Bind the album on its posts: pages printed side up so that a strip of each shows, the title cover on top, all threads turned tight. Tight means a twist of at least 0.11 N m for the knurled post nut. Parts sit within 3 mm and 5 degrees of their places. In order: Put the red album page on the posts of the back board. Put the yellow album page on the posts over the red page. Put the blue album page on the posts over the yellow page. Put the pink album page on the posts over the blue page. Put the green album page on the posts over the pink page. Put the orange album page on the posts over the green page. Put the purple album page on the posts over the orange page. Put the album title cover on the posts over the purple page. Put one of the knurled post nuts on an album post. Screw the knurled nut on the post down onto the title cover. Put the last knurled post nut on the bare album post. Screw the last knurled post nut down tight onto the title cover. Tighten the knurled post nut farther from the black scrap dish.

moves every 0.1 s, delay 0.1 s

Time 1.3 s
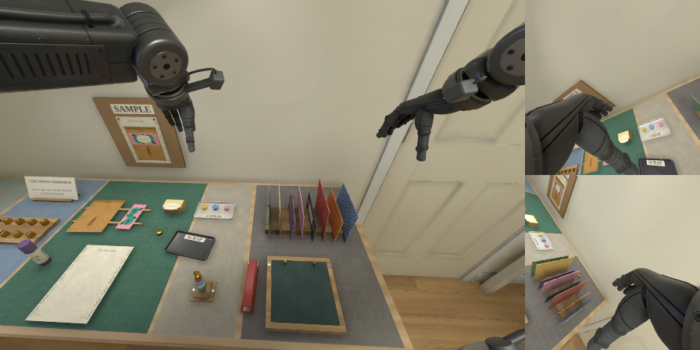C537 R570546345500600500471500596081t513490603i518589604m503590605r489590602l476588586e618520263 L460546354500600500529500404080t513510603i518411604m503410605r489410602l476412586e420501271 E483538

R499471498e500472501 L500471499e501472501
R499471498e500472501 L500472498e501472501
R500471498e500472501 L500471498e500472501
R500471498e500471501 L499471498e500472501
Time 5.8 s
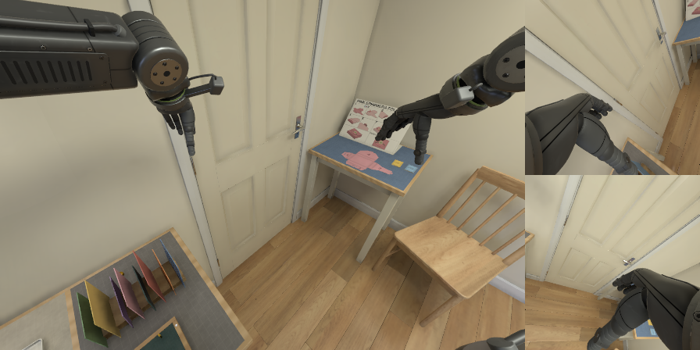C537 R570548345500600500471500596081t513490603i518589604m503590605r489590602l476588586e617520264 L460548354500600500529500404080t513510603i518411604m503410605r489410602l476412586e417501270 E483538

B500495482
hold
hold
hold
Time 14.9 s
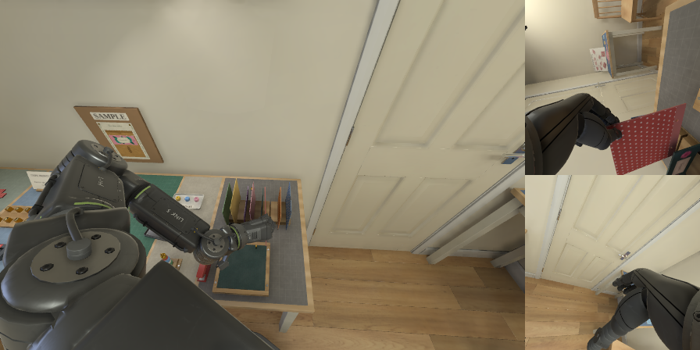C546 R632546255500600500554500584081t513490603i518589604m503590605r489590602l476588586e601519164 L502633332519555582402511515000t513465603i520457605m505457605r492466551l482467546e413568326 E533546

L476510466523521519500e481506482
L475514478525523521500r500499498l500499498e481500483
L474516485526523522500
L474517488526523522500
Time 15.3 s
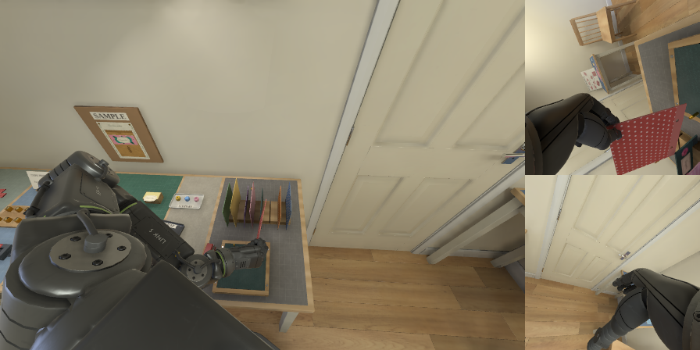C546 R632545255500600500554500584081t513490603i518589604m503590605r489590602l476588586e601518165 L495634319526541587407488534000t513465603i520457605m505457605r492466549l482467544e409571321 E533546

L474517488526523522500e485494487
L474517489526524522500t507462473r500499499l500499500
L474516489525524522500
L474516490526524522500
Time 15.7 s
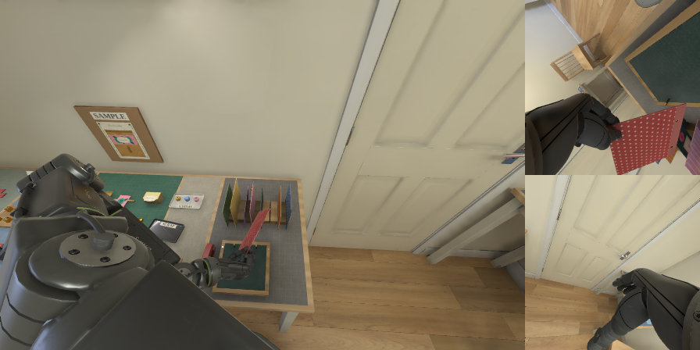C546 R632545255500600500554500584081t513490603i518589604m503590605r489590602l476588586e601518165 L488638315541524588424456547000t513465603i520457605m505457605r492465548l482466543e404569317 E533546

L474516490526523522500
L474516490526523522500
L474516490526523523500
L474515490526523523500
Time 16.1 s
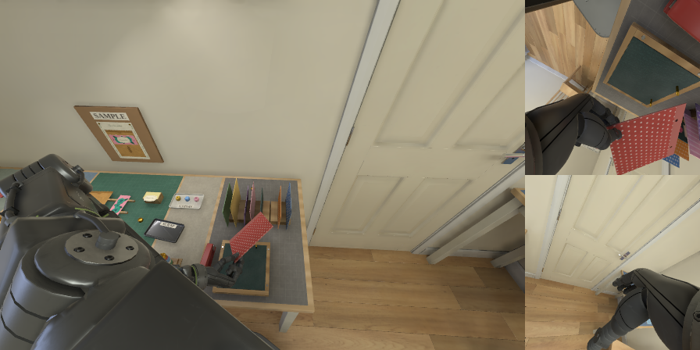C546 R632545255500600500554500584081t513490603i518589604m503590605r489590602l476588586e601519165 L481643312558512581450427547000t513465603i520457605m505457605r492465547l482465543e401567315 E533546

L474515490526523523500e492496492
L474515490525523522500
L475517491525523522500
L477520492524522521500i492524486r499499499
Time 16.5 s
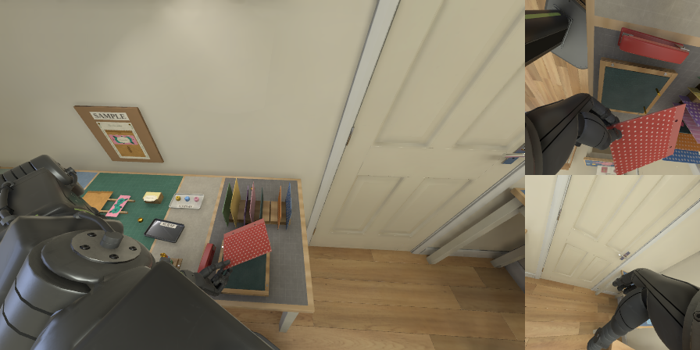C546 R632545255500600500554500584081t513490603i518589604m503590605r489590602l476588586e601518165 L474648309574508567481407532000t513465603i520457605m505457605r492465547l482465543e399565313 E533546

L482525494519517516500
L488527495513511511500
L494522497
hold
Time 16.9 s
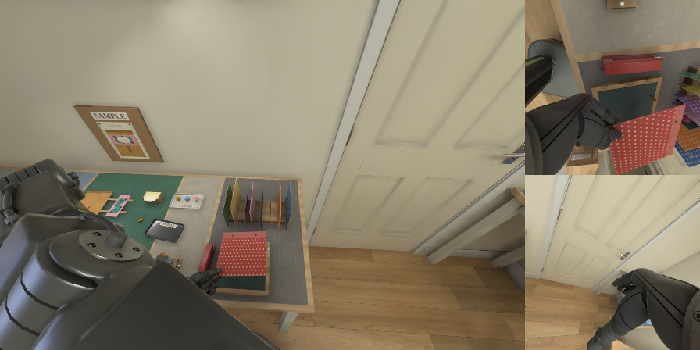C546 R632545255500600500554500584081t513490603i518589604m503590605r489590602l476588586e601518165 L468655306585510553504401513000t513465603i520458606m505457605r491464547l482465543e400568312 E533546

L499505499501501501500
hold
hold
hold
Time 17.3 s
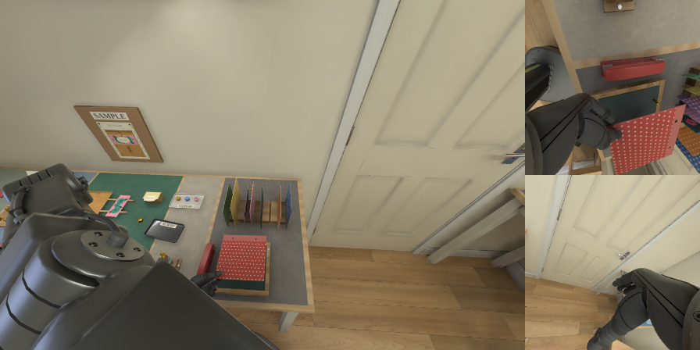C546 R632545255500600500554500584081t513490603i518589604m503590605r489590602l476588586e601518165 L467658306585510551506401510000t513465603i520458606m505457605r491464547l482465543e401571313 E533546

L499507500498500502500
L499514500497499504500
L500520500495499506500
L500521500495499506500
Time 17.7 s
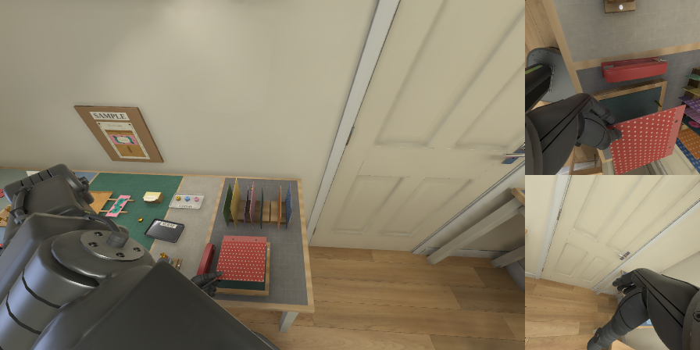C546 R632545255500600500554500584081t513490603i518589604m503590605r489590602l476588586e601518165 L467660306585512551508401511000t513465603i520458606m505457605r491464547l482465543e401571313 E533546

L500517500
L500512500
L499508500499500502500
L499506500498500501500t506463474i492524485
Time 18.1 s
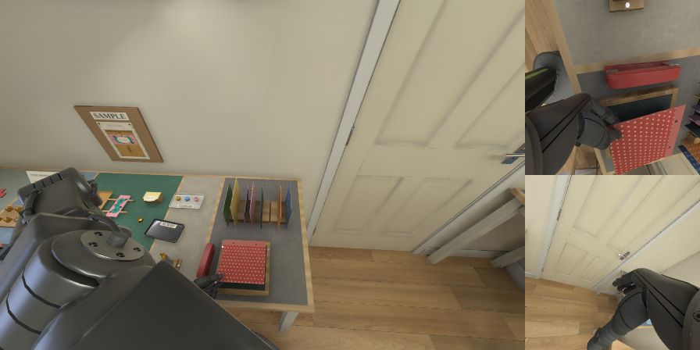C546 R632545255500600500554500584081t513490603i518589604m503590605r489590602l476588586e601518165 L467666306584519551513402515000t513465603i520458606m505457605r491464547l482465543e403574314 E533546

L499504500495500501500
L500503500493500500500
L500501500494500500500
hold
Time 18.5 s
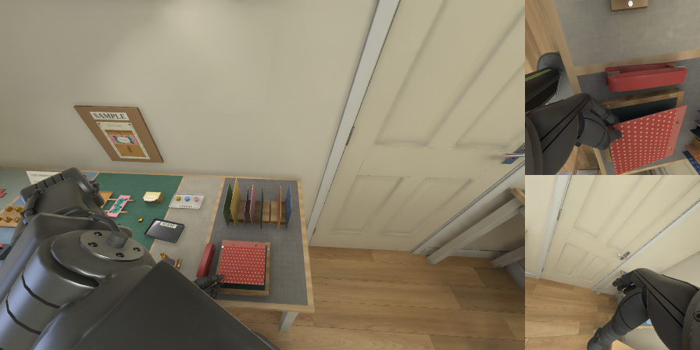C546 R632545255500600500554500584081t513490603i518589604m503590605r489590602l476588586e601518165 L467668306584522550514403519000t513466603i520458605m505457604r491464547l482465543e404574314 E533546

hold
hold
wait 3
L499501500
hold
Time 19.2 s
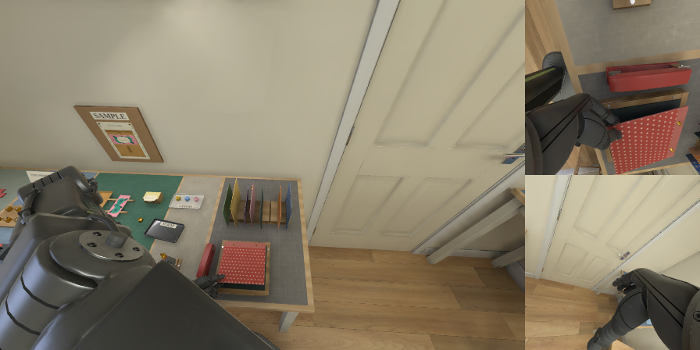C546 R632545255500600500554500584081t513490603i518589604m503590605r489590602l476588586e601518165 L467668306584523549514404523000t513466603i520458605m505457605r491464547l482465543e403574314 E533546

hold
hold
hold
L500500500498500500500
L500501500496500500500
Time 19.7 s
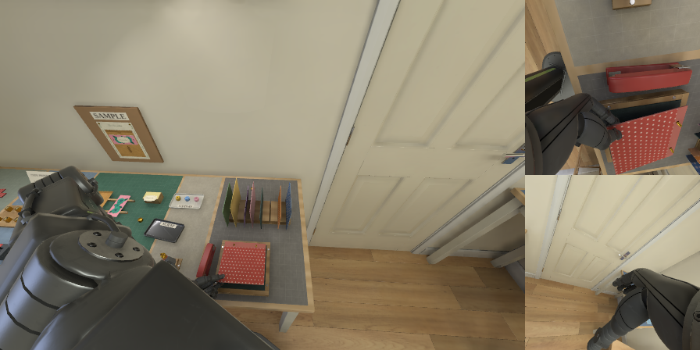C546 R632545255500600500554500584081t513490603i518589604m503590605r489590602l476588586e601518165 L467668306584523549514404523000t513466603i520458605m505457604r491464547l482465543e404574314 E533546

L500501501495500500500
L499501501494500501500t504470483i494519490m499516490
L499500500t501489496i498507497m500506497
L499499500t500501500i500499500m500499500
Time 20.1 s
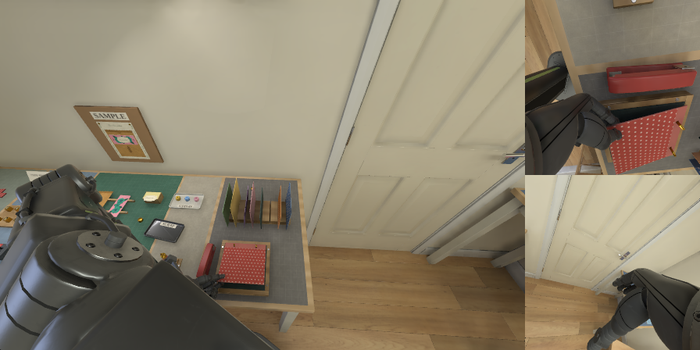C546 R632545255500600500554500584081t513490603i518589604m503590605r489590602l476588586e601518165 L467669307584526548514405528000t513466604i520458605m505457605r491464547l482465543e403573315 E533546

L500497499t500501500i500499500m500499500
L500496499t500501500i500498500m500498500
L498496499t500501499i500498499m500498499
L496497498t500505499i501493499m500494499r500501501l500500501
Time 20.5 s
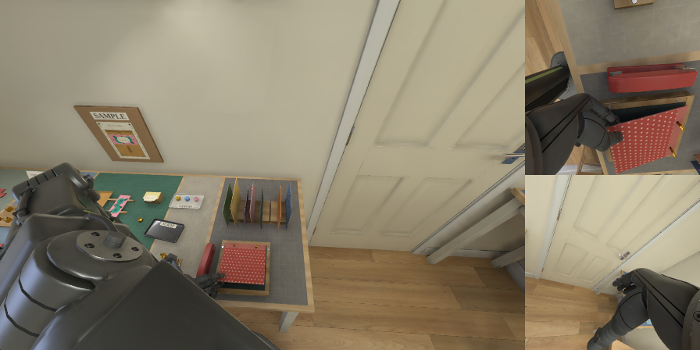C546 R632545255500600500554500584081t513490603i518589604m503590605r489590602l476588586e601518165 L467668307584528547514405529001t513469604i520456606m505455605r491464547l482465543e403572315 E533546

L491498495t500507500i500491500m500493500l500501503
L485499491t500505501r500502505
L478498487t500502501i499497501r500501504l501502505
L473496486499499498500
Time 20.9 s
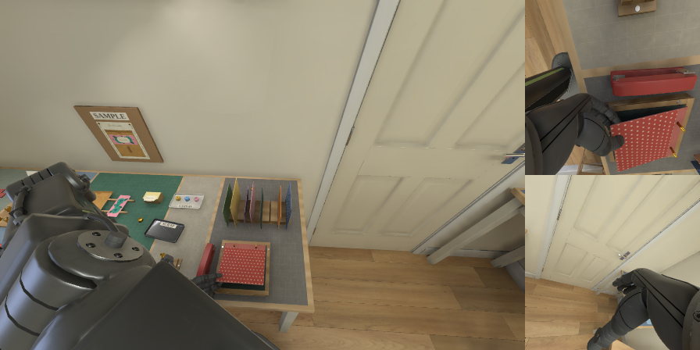C546 R632545255500600500554500584081t513490603i518589604m503590605r489590602l476588586e601518165 L465667305584528547515405529014t512475604i520447605m505448605r491466550l481466546e402571314 E533546

L480490494494492494500r500500502l501501503
L491485506488484488500r500500502
L501480516484478484500l500500501
L506479522482475481500r500500502
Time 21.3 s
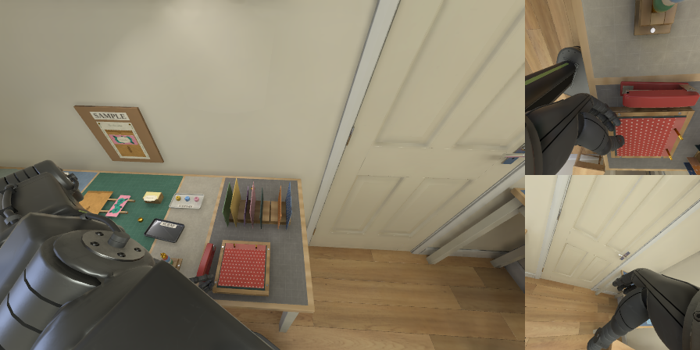C546 R632545255500600500554500584081t513490603i518589604m503590605r489590602l476588586e601518165 L459664304581525553505407537014t513474604i520448606m505448605r491466553l482468549e399567312 E533546

L508478525481474481500
L509479526481474480500r500500502
L509479526481473480500
L509480527481473480500
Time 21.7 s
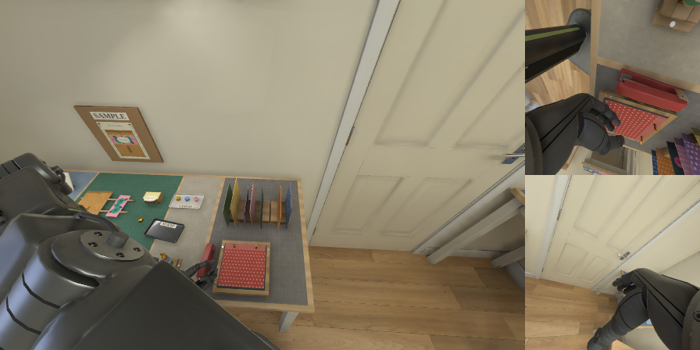C546 R632545255500600500554500584081t513490603i518589604m503590605r489590602l476588586e601518165 L461658312568522570474418551014t513474604i520448606m505448605r491466555l482467550e397563310 E533546

L509481528481473480500
L509482530481474480500
L509484530480474480500
L509484531481474480500
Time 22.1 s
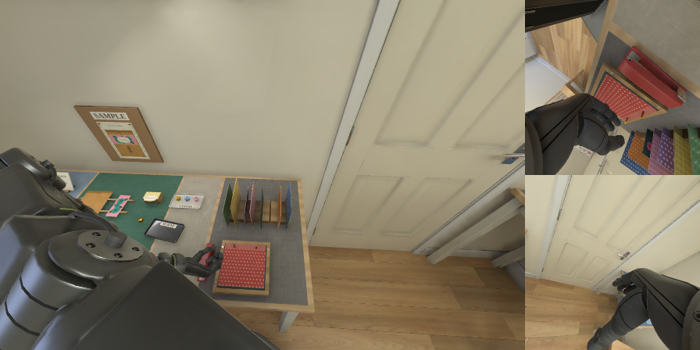C546 R632545255500600500554500584081t513490603i518589604m503590605r489590602l476588586e601518165 L463652322551525582444438554014t513474604i520448606m505448605r491466555l482467550e396560310 E533546

L509485532481473480500
L510486533481473480500
L510487534481473480500
L510488535481473480500
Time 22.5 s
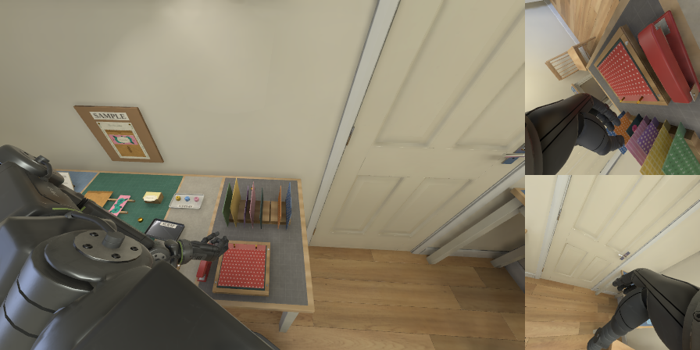C546 R632545255500600500554500584081t513490603i518589604m503590605r489590602l476588586e601518165 L466648332533534588418463545014t513474604i520448606m505448605r491466555l482467550e396558310 E533546

L510489536481473480500
L509490537481474480500
L509491538481474480500
L508492535482476482500
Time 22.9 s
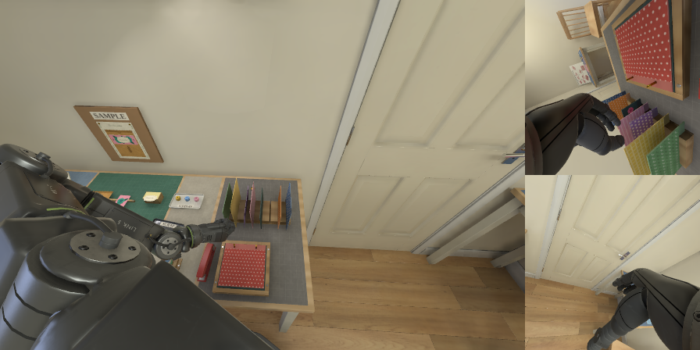C546 R632545255500600500554500584081t513490603i518589604m503590605r489590602l476588586e601518165 L468645344516547587403490524014t513474604i520448606m505448605r491466555l482467550e397559311 E533546

L506494525487482487500
L504496514
hold
hold
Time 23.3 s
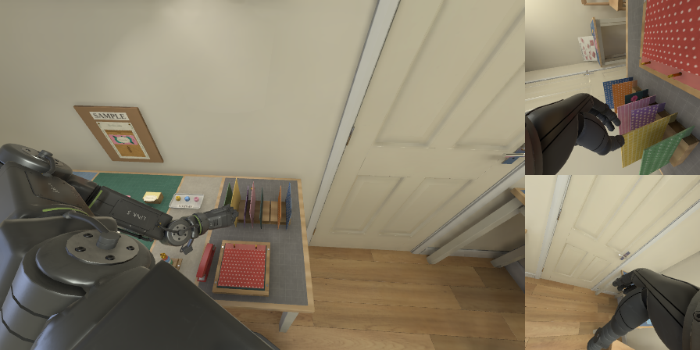C546 R632545255500600500554500584081t513490603i518589604m503590605r489590602l476588586e601518164 L470644351508557582400505506014t513474604i520448606m505448605r491466555l482467550e398559313 E533546

hold
hold
L498504507501505496500
L497509515501509493500
L498513520501509493500
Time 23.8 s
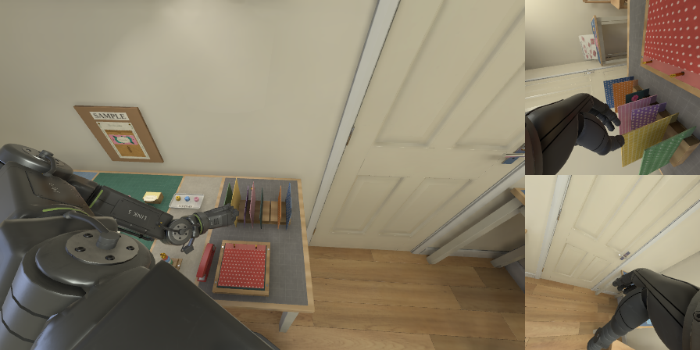C546 R632545255500600500554500584081t513490603i518589604m503590605r489590602l476588586e601518165 L470644352508557582400507506014t513474604i520448606m505448605r491466555l482467550e398560313 E533546

L500514521
L502513518
L503510514t500497500i500504499m500502500
L502506508t500495500i500507499m500504500
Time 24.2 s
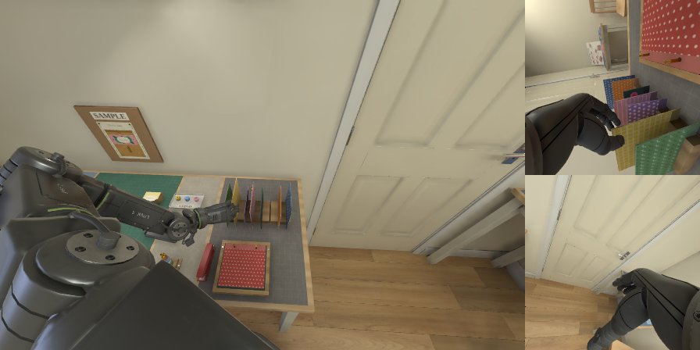C546 R632545255500600500554500584081t513490603i518589604m503590605r489590602l476588586e601518164 L470648358518556581402513513014t513474604i520448606m505448605r491466555l482467550e400563315 E533546

Lm500504500
Lt500495500i500505500m500505500
Lt500496500i500504500m500505500
Lt500496500i500504500m500505500
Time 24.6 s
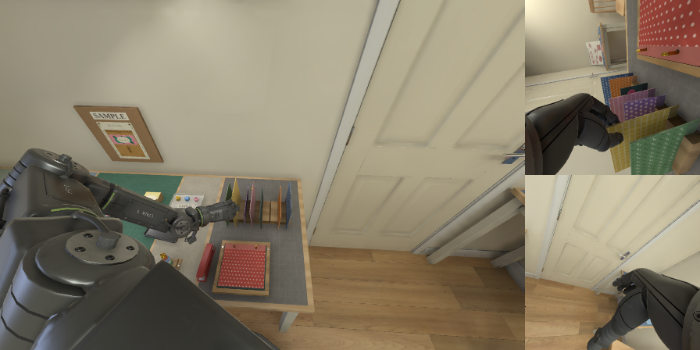C546 R632545255500600500554500584081t513490603i518589604m503590605r489590602l476588586e601518164 L471650361518556581402513514003t513469604i520454605m505452605r491466555l482467550e401564316 E533546

Li500502500m500505500
Lt502483493i498508496m499506496r500500499
Lt505468481i495515492m499513491r500500497l501499498
Lt507458469i494521487m498518486
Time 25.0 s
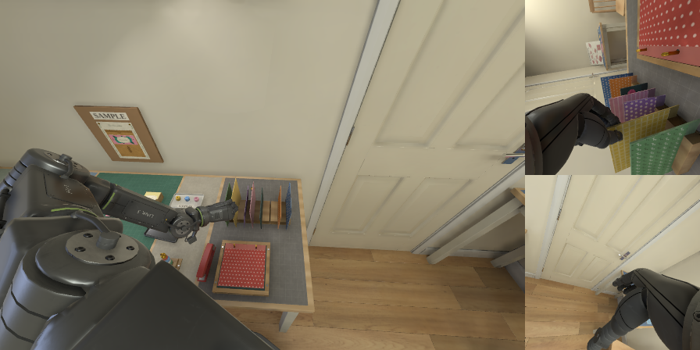C546 R632545255500600500554500584081t513490603i518589604m503590605r489590602l476588586e601518165 L471650361518556581402512514000t513466604i520457605m505456605r491466555l482467550e401564316 E533546

L499497499t507461471
L498485499t507461471i492522487m499519486r500500498l501500498
L497472495t507462472r500500498
L496467481r500500498l500500498
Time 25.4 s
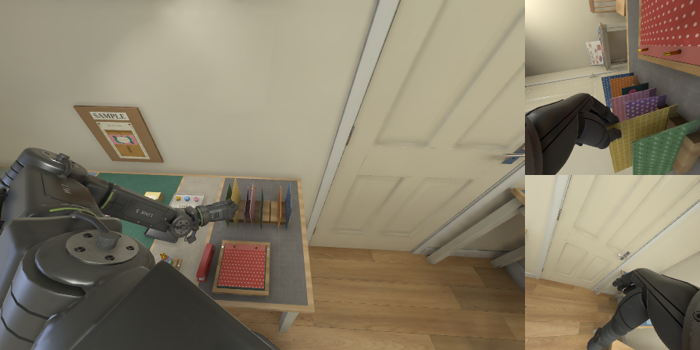C546 R632545255500600500554500584081t513490603i518589604m503590605r489590602l476588586e601518164 L471648361518556581402513514000t513464603i520456605m505456604r491466552l482467547e401564315 E533546

L496469462
L495474442m498519487r500500498l500500498
L495479428
L494482418500501500500
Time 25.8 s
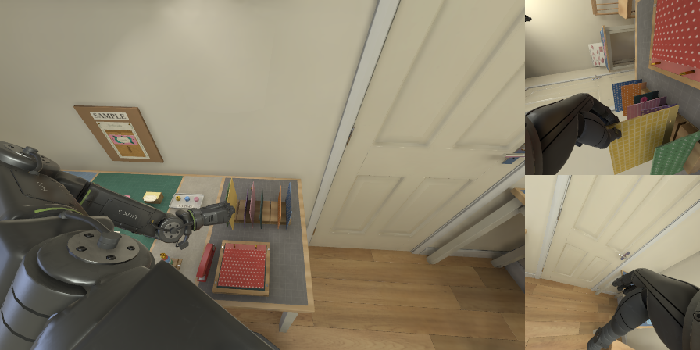C546 R632545255500600500554500584081t513490603i518589604m503590605r489590602l476588586e601518164 L469638349518556581402512513000t513464603i520456605m505456604r492466550l482467545e396556311 E533546

L494485415502502502500r500499498l500499499
L494491424508508507500
L495499438515515513500
L496507458521521518500
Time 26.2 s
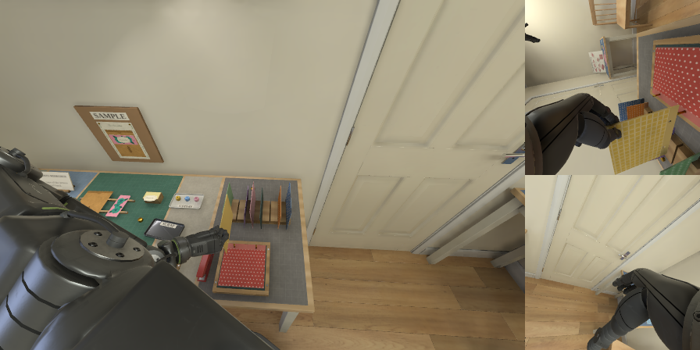C546 R632545255500600500554500584081t513490603i518589604m503590605r489590602l476588586e601518165 L468634325519553582402508518000t513464603i520456605m505456604r492465548l482466544e393552307 E533546

L497512473524524521500r500499499l500499499
L498515484525525522500
L498517489525525523500
L498517492525525523500
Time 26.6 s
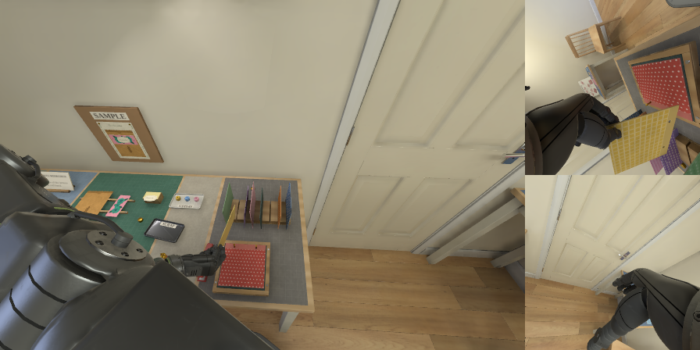C546 R632545255500600500554500584081t513490603i518589604m503590605r489590602l476588586e601518165 L468637316530537588410480540000t513464603i520456605m505456604r492465547l482465543e394555307 E533546

L498516492525525523500
L498516493525526522500
L498516493524526522500
L497516494525525522500
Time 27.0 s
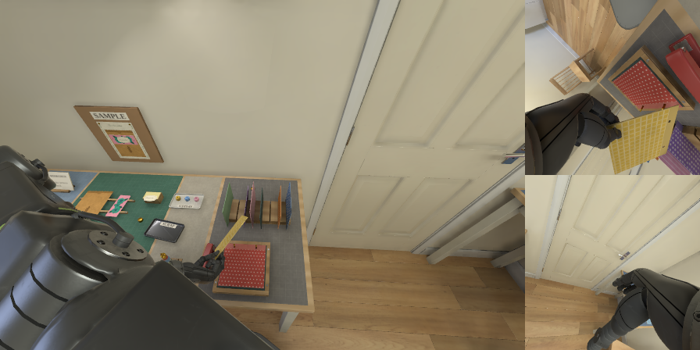C546 R632545255500600500554500584081t513490603i518589604m503590605r489590602l476588586e601518165 L468642314547523585432448551000t513464603i520456605m505456604r492464547l481465543e394557308 E533546

L497515494525525523500
L498515494525525523500
L498515494525525523500
L498515494525525522500
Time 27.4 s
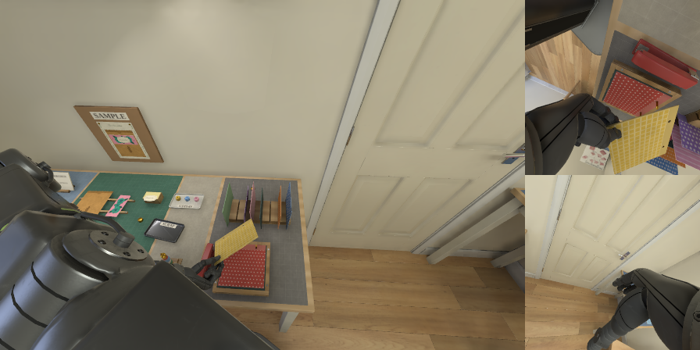C546 R632545255500600500554500584081t513490603i518589604m503590605r489590602l476588586e601518165 L468647312564515575462421548000t513464603i520456605m505456604r492464547l481465543e395559309 E533546

L498515494525525522500i493523486r500499500
L498517494525525522500e507511507
L499520494524524522500e508515506
L499525496519519517500e511519509
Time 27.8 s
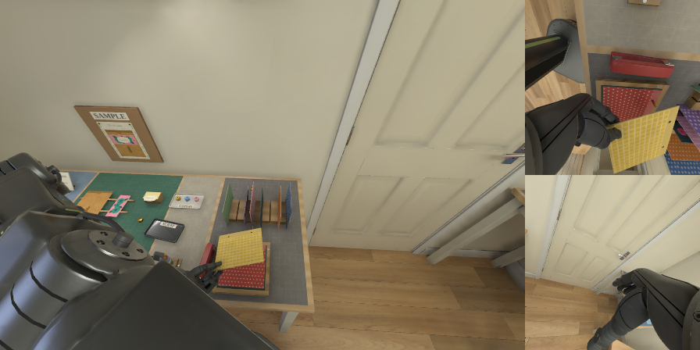C546 R632545255500600500554500584081t513490603i518589604m503590605r489590602l476588586e601518165 L468652310579514560494405530000t513464603i520457605m505456604r492464547l482465543e396562310 E533546

L500528497513513512500
L500522498
hold
L499505499
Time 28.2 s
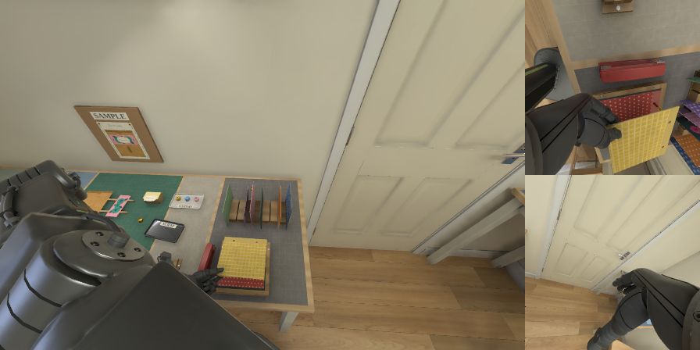C546 R632545255500600500554500584081t513490603i518589604m503590605r489590602l476588586e601519165 L468659308585516551509402516000t513464603i520457605m505456604r492464547l482465543e400568312 E533546

hold
hold
hold
L500509500500499501500
L500517501499497501500
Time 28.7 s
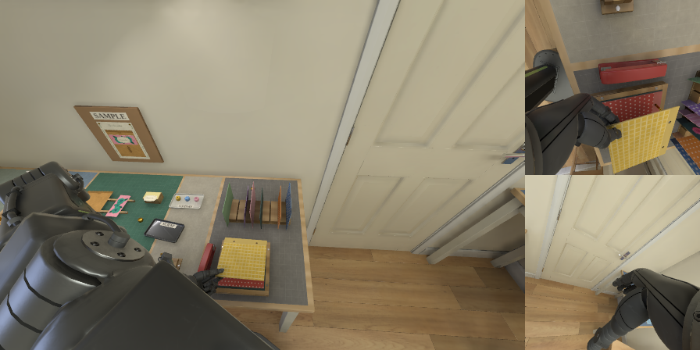C546 R632545255500600500554500584081t513490603i518589604m503590605r489590602l476588586e601519165 L468660308585517550510402516000t513464603i520457605m505456604r492464547l482465543e400569313 E533546

L500518501
L499514500
L499508500499499500500
L499506500497500500500
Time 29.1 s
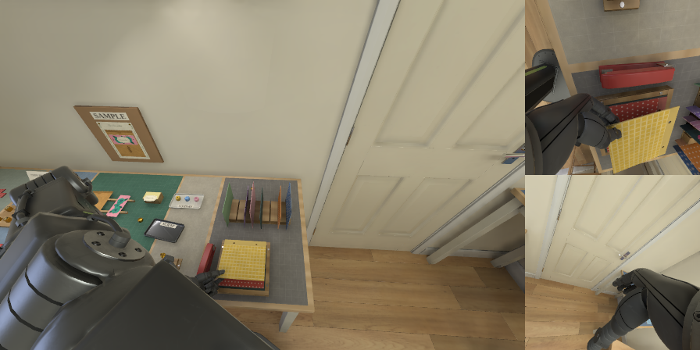C546 R632545255500600500554500584081t513490603i518589604m503590605r489590602l476588586e601519165 L468665309583518552511402517000t513464603i520457605m505456604r492464547l482465543e402573313 E533546

L499504500495500501500
L500503500493500501500
L500501500494500501500
hold
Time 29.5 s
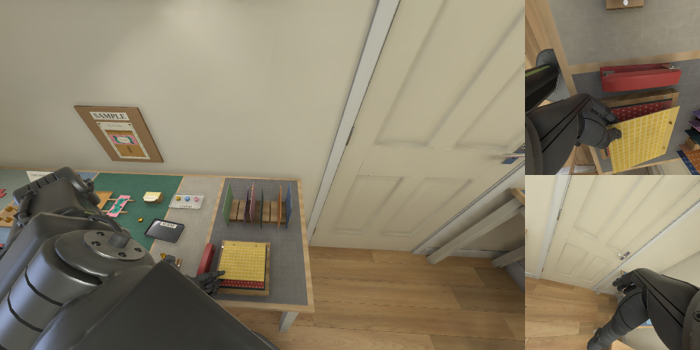C546 R632545255500600500554500584081t513490603i518589604m503590605r489590602l476588586e601519165 L468667309583521551511403521000t513464603i520457605m505456604r492464547l482465543e402573314 E533546

L499500500498500500500
hold
hold
hold
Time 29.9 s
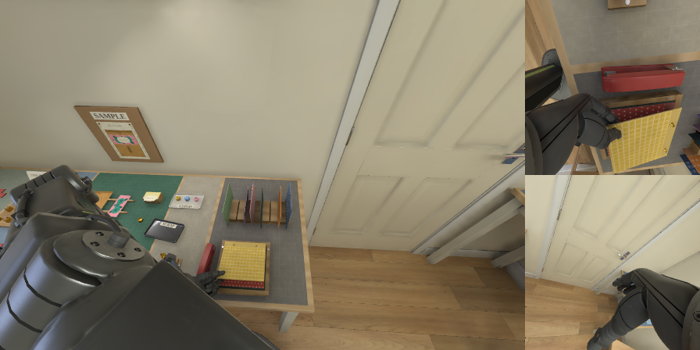C546 R632545255500600500554500584081t513490603i518589604m503590605r489590602l476588586e601519165 L467667309583523551511404525000t513464603i520457605m505456604r492464547l482465543e402572314 E533546

L500500500497500500500
L500500501494500500500t504470482i494518490m499515491
L500500501494500500500t501489495i498506497m499505497
L499499501t500501500i500499500m500499500
